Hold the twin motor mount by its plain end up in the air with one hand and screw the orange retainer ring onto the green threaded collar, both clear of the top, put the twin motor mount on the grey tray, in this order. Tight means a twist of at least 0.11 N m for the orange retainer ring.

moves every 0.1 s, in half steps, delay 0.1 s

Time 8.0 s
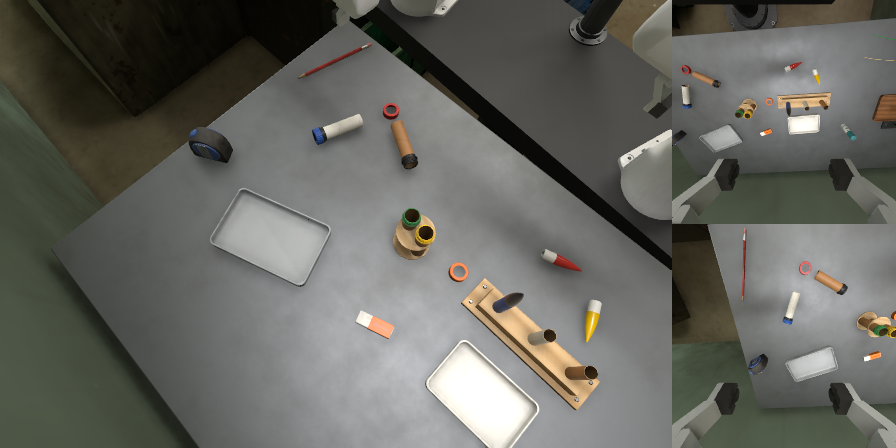C570 R492610370500600500565500424080e544548478 L578584298500600500565500424080e678550361

hold
R498504496500506490500 L492510502
R498512490501514476500 L480524504500502500500
R492524482503524460500 L464542507
R493530476503530450500 L452556511500502500500
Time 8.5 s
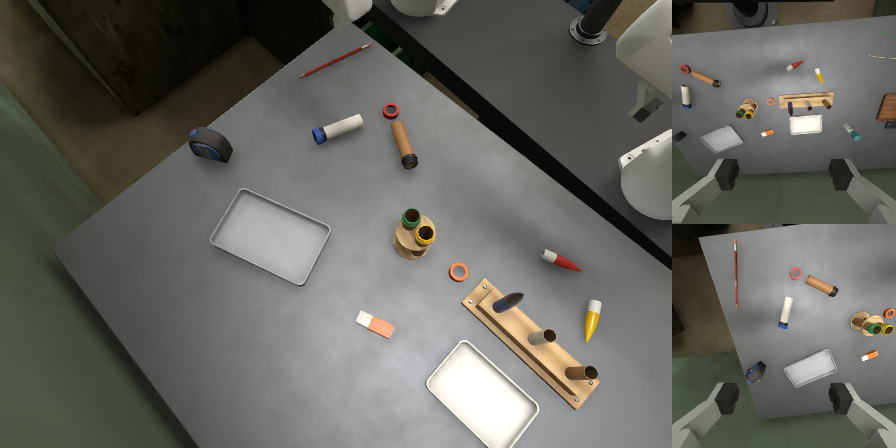C570 R492611368512599500559493419080e542548475 L575587299500600500564500423080e677550360

R489536468503532446500 L436572513500504500500
R487542464503532446500 L426586514
R483550458503532444500 L420592516500504502500
R481554454503532444500 L420594520
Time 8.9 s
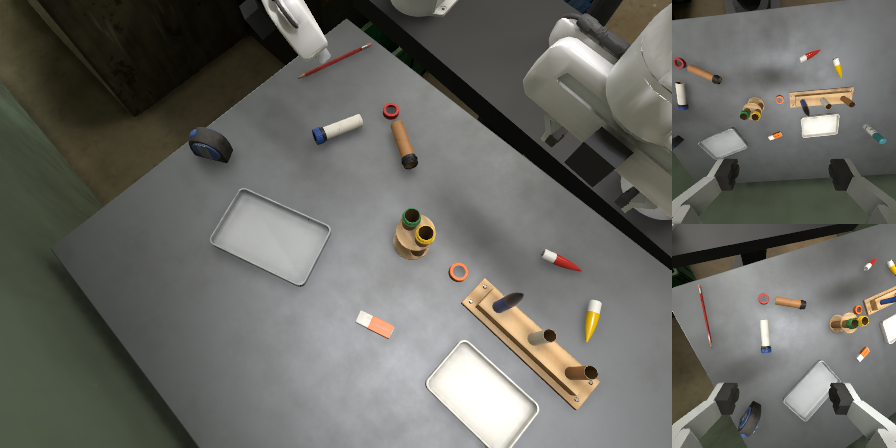C570 R490620361549587495532477408080e532551463 L561604302501600500563500422080e670548356

R479554452503532444500 L418594518500504502500
R481552452501534444500 L418596518
R481546456501534446500 L420596518498504502500
R483542462501534446500 L424594518498504502500
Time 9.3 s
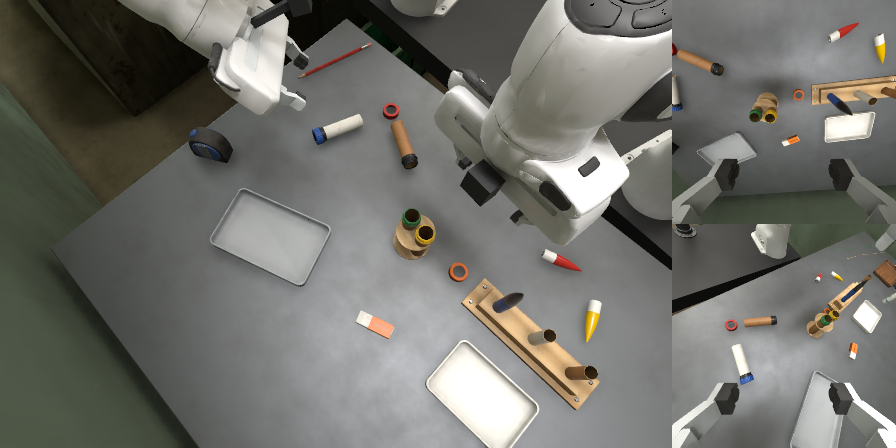C570 R486631351577561481497473404080e518560450 L543625306501600500561500421080e655548348

R485536464501534444500 L436592515500504502500
R485534468501534444500 L452588509
R487528472501532446500 L470580505500502502500
R489522476501532448500 L484572504500504502500
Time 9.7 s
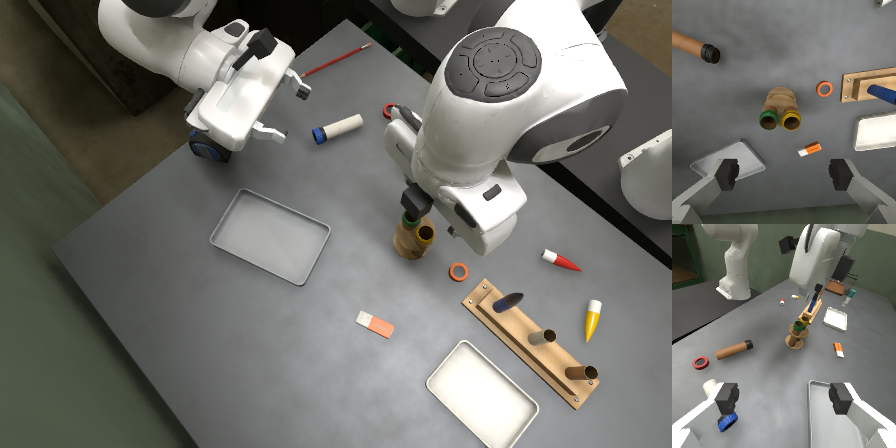C570 R482638343588528461465483408080e507569444 L531644308501600500559500419080e640551339

R488520480503528454500 L494560502
R490516484501522462500 L498544500
R494510488501514476500 L500528498500502502500
R498504496500508490500 L500514500
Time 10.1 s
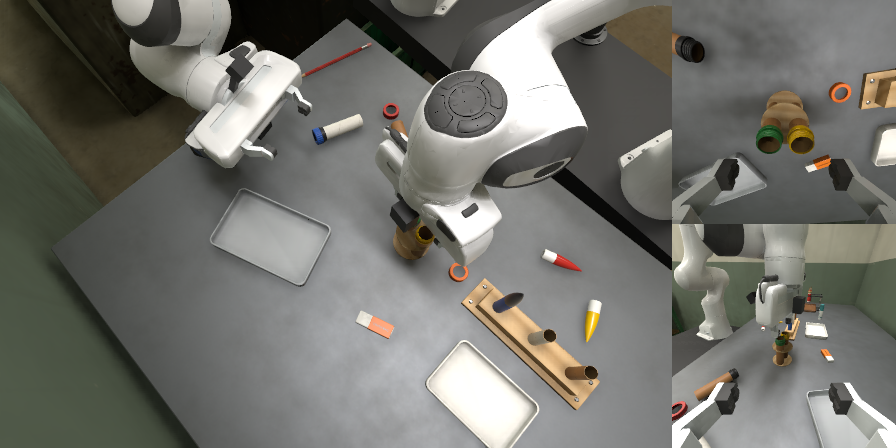C570 R480642339584502446446499416080e501574442 L529656309501600500557500418080e634553336

L500504500
L500502500
hold
hold
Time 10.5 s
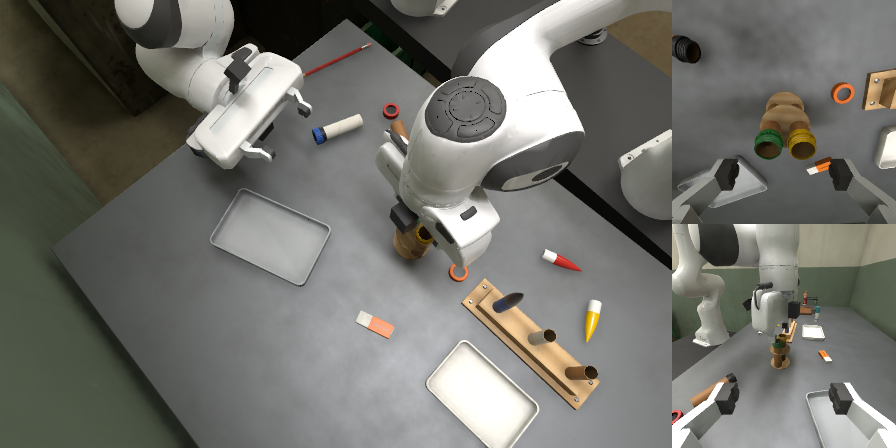C570 R480642338583500444444500417080e501574442 L529657309500600500557500418080e633554335

hold
L500512498
L502524498
L502528498
L500522500
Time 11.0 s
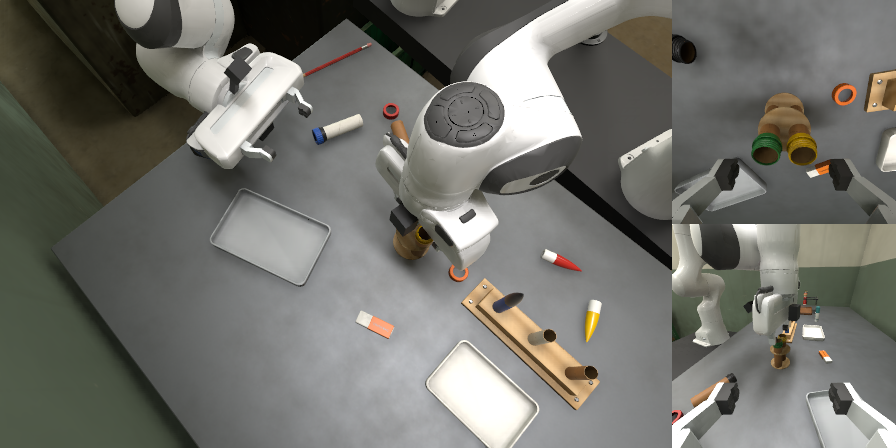C570 R480642338583500444444500417080e501574442 L529660308500600500557500418080e632554335

hold
L500506500
R500500500
L500500500500500500495
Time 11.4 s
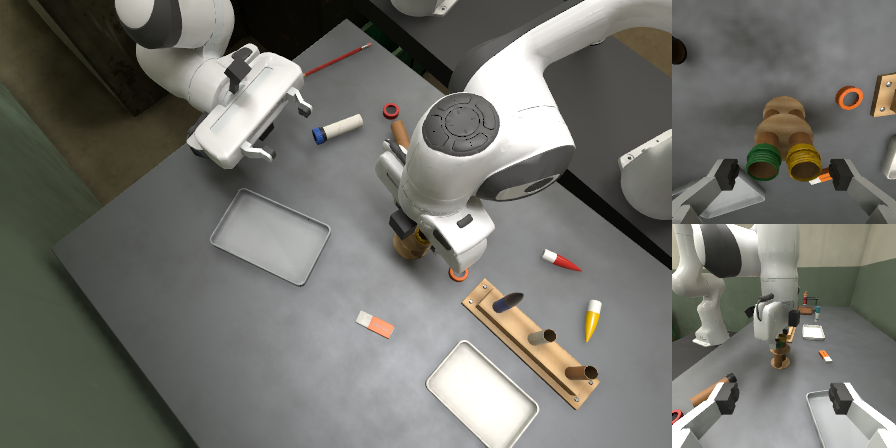C570 R480642338583500444444500417080e501574442 L529663308500600500557500418080e631555334

hold
hold
hold
hold
L500500500500500500495
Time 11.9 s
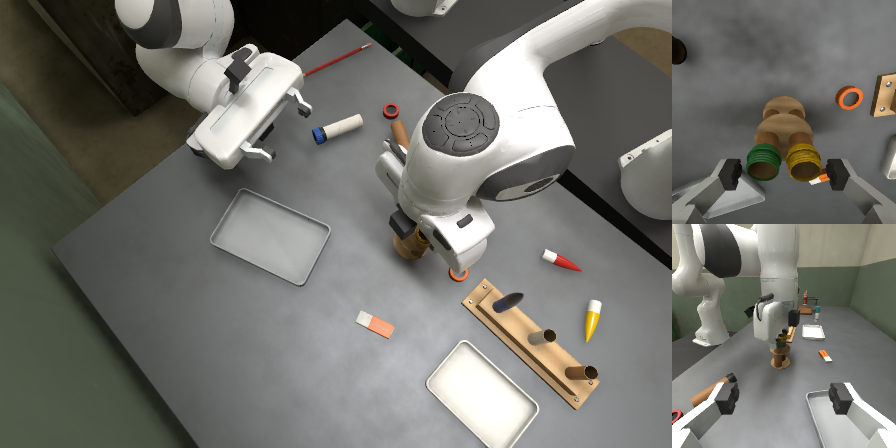C570 R480642338583500444444500417080e501574442 L529663308500600500557500418075e631555334

hold
L500500500500500500495
hold
L500500500500500500495
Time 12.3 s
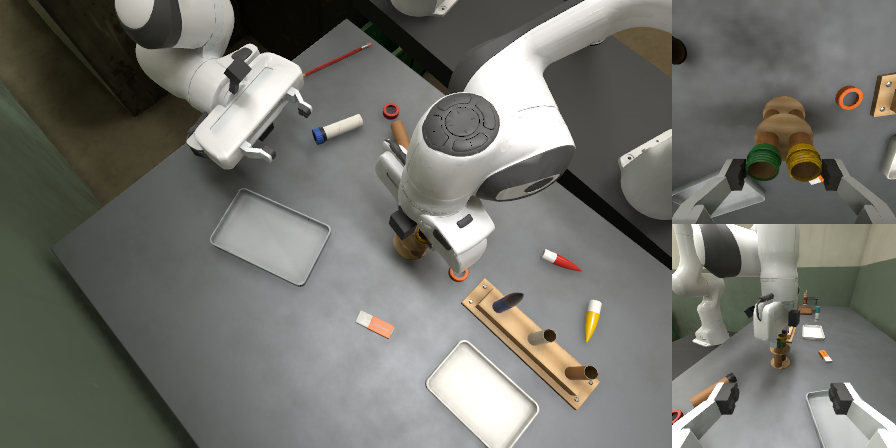C570 R480642338583500444444500417080e501574442 L529663308500600500557500418065e631555334

hold
L500500500500500500495
hold
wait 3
L500484500
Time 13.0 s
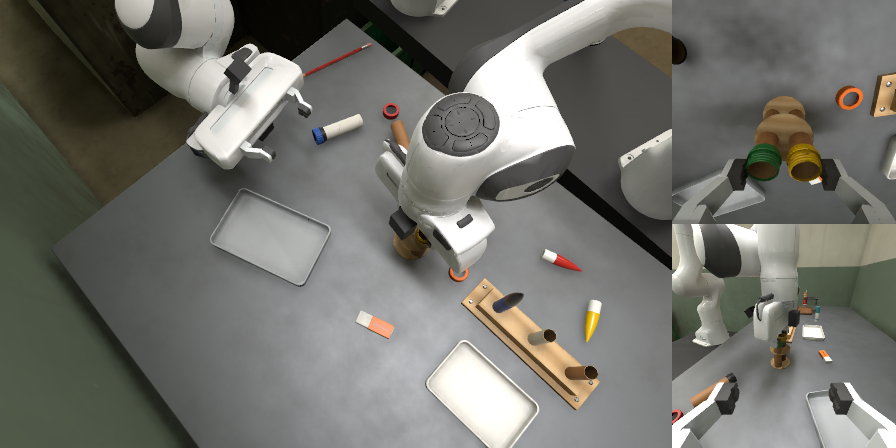C570 R480642338583500444444500417080e501574442 L529663308500600500557500418062e631555334

L500466500500502500500
L500444500500514500500
L498432502500528500500
L484418510500540500500
